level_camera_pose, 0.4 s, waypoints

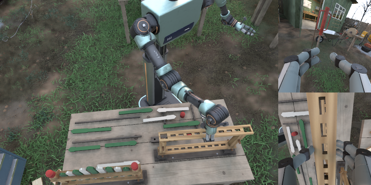R 282 972 383, 1 100 6, 6 6 -100, 46, tips 0 -32 145, 12 32 146, -12 31 146. L 854 1065 1269, 76 19 -62, -58 -24 -78, 24, tips 0 21 146, 12 -20 147, -12 -20 146. Base. Camera 1323, -6 82 56, 100 8 0
R570743346501600506506506400046t500500500i500500500m500500500 L714766567576519438442476422024t500500500i500500500m500500500 B500500500

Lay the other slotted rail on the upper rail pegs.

R570744345500600506507506400031t500526492i500479495m500478494 L714766567576519438442476422025
